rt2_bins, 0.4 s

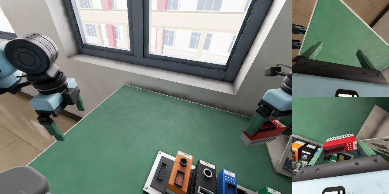R 571 -176 155, -1 0 -100, 58 -81 -1, 95. L 366 359 143, 1 -1 -100, 93 36 0, 110. Base. Camera 220 37 435, 73 34 -60, 42 -91 0

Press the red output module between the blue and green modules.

0 90 134 135 129 128 184 56 128 128 128 128 128 128 1 128 128 128
